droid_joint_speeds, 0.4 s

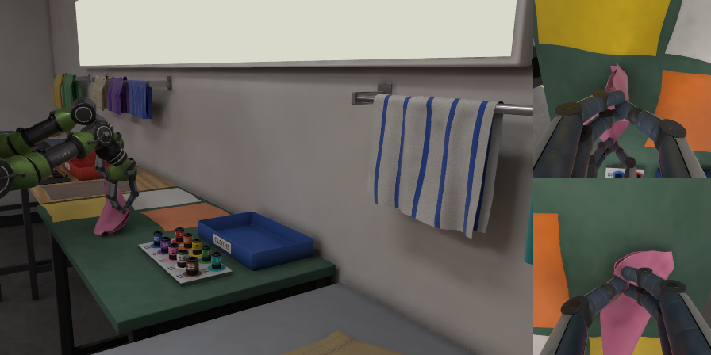R joints -27 -4 110 -14 -68 -159, 462 -50 75, 0 0 -100, -99 -12 0, 0, tips 0 -3 146, 12 8 147, -12 7 147. L joints -22 -3 120 -14 -79 -160, 469 95 138, 1 0 -100, 100 0 1, 0, tips 0 0 141, 12 -5 143, -12 0 146. Torso joints 717. Base. Camera 41 -1515 487, 53 82 -21, 84 -54 0

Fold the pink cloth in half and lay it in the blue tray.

[0.04, 0.04, 0.20, -0.03, -0.25, 0.02, 1.00, 0.000, 0.000, 0.000, 0.000, 0.000, 0.000, 0.000, 0.000, 0.000, 0.00, 0.04, 0.08, 0.00, -0.11, -0.03, 1.00, 0.000, 0.000, 0.000, 0.000, 0.000, 0.000, 0.000, 0.000, 0.000, 0.000, 0.000, 0.000, 0.000]
